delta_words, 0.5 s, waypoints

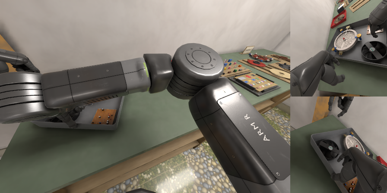R -240 325 202, 1 100 -1, -40 1 92, 28, tips 17 14 125, 15 72 126, 7 44 74, -10 40 66, -22 39 59. L -450 257 324, 0 100 0, -72 0 -69, 21, tips 15 -21 125, 15 -72 126, 6 -43 74, -10 -40 66, -22 -39 60. Base. Head -12 28. Camera 388, 4 70 71, 100 -6 0

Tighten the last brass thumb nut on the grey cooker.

R right 1 down 1 away 8 tipaway 1 close 25t495522496i500500500m500500500r500500499l501500499 L up 1 tipaway 0 open 1t500500500i500500500m500500500r500500499l500500500 B500500500
